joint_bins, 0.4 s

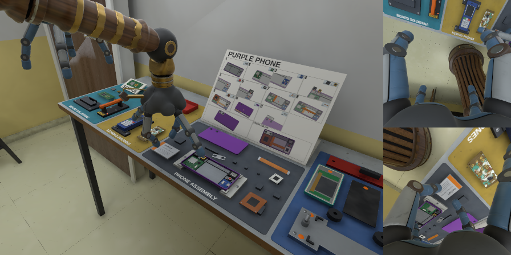R joints -80 62 119 96 -56 -67 -7, 527 -26 59, 0 0 -100, 92 -39 0, 44, tips 0 -32 179, 146 0 157, 0 32 179, -146 0 157. L joints 72 38 -89 123 43 -116 168, 523 267 269, 0 0 -100, 61 -79 0, 195, tips 0 110 179, 110 0 179, 0 -110 179, -110 0 179. Torso joints 577. Camera -20 -267 469, 82 23 -53, 29 -96 3

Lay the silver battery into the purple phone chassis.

130 123 129 120 130 132 130 58 128 128 128 128 128 128 128 128 128 128 128 128 128 128 128 128 128 128 128 255 128 128 128 128 128 128 128 128 128 128 128 128 128
